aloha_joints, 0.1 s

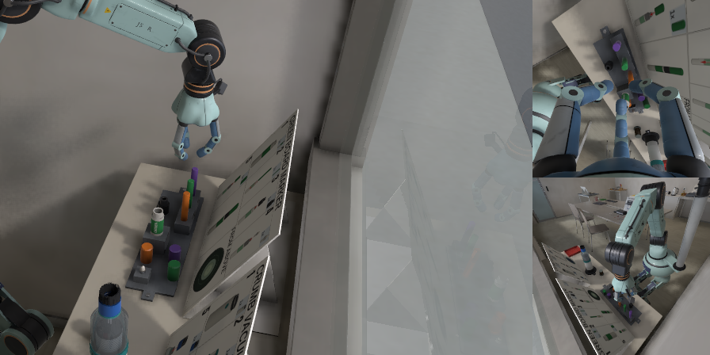R joints -41 22 83 -6 68 73, 391 348 199, -4 2 -100, 86 -51 -5, 27, tips 0 -22 147, 19 11 147, -19 11 147. Torso joints 145. Camera 997 -640 1036, -31 73 -61, 86 49 15
[-0.722, 0.383, 1.444, -0.097, 1.182, 1.283, 0.19, 0.000, -0.022, 0.147, 0.019, 0.011, 0.147, -0.019, 0.011, 0.147, 0.145]

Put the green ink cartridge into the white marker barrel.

[-0.743, 0.416, 1.464, -0.143, 1.118, 1.311, 0.19, 0.000, -0.022, 0.147, 0.019, 0.011, 0.147, -0.019, 0.011, 0.147, 0.145]
